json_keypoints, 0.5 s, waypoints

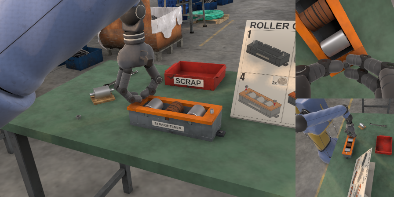R 623 -96 922, -1 0 -100, -95 33 1, 3, tips 0 -14 158, 15 12 160, -15 10 159. Base. Camera 63 -713 1306, 63 65 -42, 69 -72 -8
{"arm": {"points": [624.1, -96.3, 1042.0, 633.9, -99.8, 921.9, 612.5, -92.4, 922.0], "thumb": [0.0, -14.4, 157.9], "index": [15.2, 11.5, 160.4], "middle": [-15.2, 10.0, 159.3]}, "base": [0.0, 0.0, 0.000]}

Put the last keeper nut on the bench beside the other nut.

{"arm": {"points": [622.6, -93.5, 1041.0, 630.5, -87.8, 921.0, 614.6, -99.9, 921.1], "thumb": [0.0, -10.9, 156.6], "index": [15.2, 5.5, 157.5], "middle": [-15.2, 7.0, 158.4]}}
